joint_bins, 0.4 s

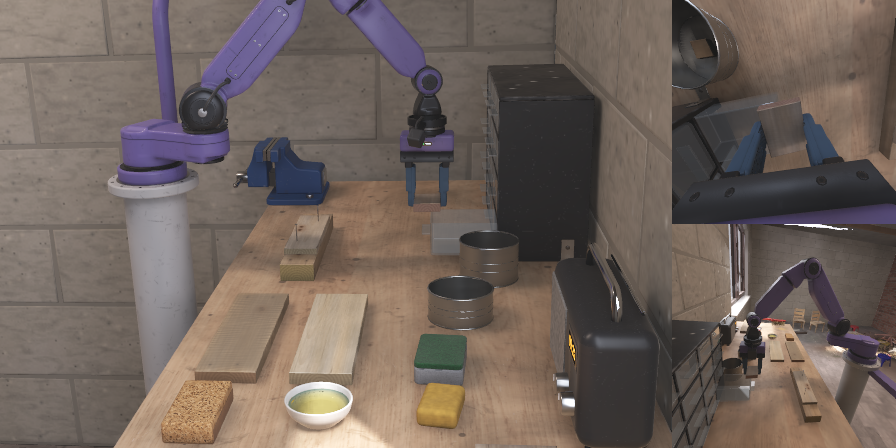R joints 25 -37 37 102 0 40 -77, 504 26 110, 0 0 -100, -100 2 0, 47. Camera 529 -1552 565, -12 95 -30, 99 11 -4

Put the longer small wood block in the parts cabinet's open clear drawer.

115 142 155 79 126 151 126 122
